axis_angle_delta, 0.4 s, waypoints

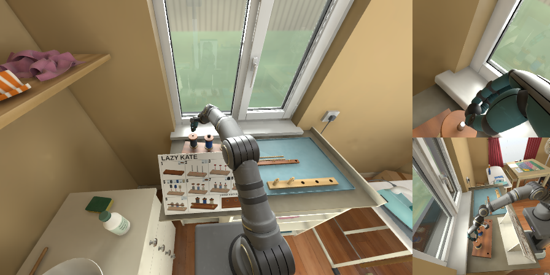R 655 193 181, -7 34 -94, 98 21 0, 13, tips 13 26 105, 18 52 106, 4 51 105. Base. Camera 22 154 717, 72 -5 -69, -6 -100 0

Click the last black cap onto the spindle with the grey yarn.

position: -0.2 0.0 -1.2; rotation: -1.00 0.02 0.05 0.5; gripper: 0.0; thumb: 0.2 1.6 -0.5; index: -0.1 -1.2 -0.4; middle: 0.0 -0.5 -0.2
base: 0.0 0.0 0.0
